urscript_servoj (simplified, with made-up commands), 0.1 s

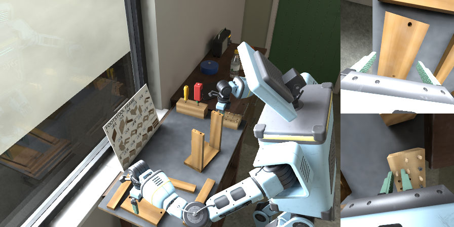R joints 59 56 -44 111 67 -101 42, 433 -332 909, 0 -1 -100, 1 -100 1, 20. L joints 75 45 -51 75 64 -97 18, 556 391 906, 0 0 -100, -3 -100 0, 110. Torso joints 472. Base. Camera 37 1062 2078, 37 -69 -62, -89 -45 -4
right: servoj([1.0276, 0.9705, -0.7735, 1.9345, 1.1656, -1.7633, 0.7334])
right: rq_move(209)
left: servoj([1.3054, 0.7848, -0.8939, 1.3013, 1.1204, -1.6929, 0.3211])
left: rq_move(0)
set_torso([0.472])
set_base([0.000, 0.000, 0.0000])

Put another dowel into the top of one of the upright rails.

right: rq_move(248)
set_base([0.000, 0.000, 0.0002])
